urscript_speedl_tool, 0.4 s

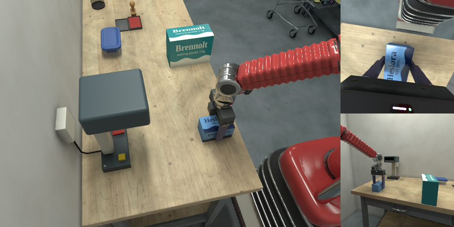R 175 807 498, 0 100 0, 20 0 -98, 83. Camera 837, 0 82 58, 100 0 0

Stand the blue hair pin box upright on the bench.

speedl(in_tool([0.000, 0.000, 0.000, 0.00, 0.00, 0.00]), a=5)
rq_move(101)
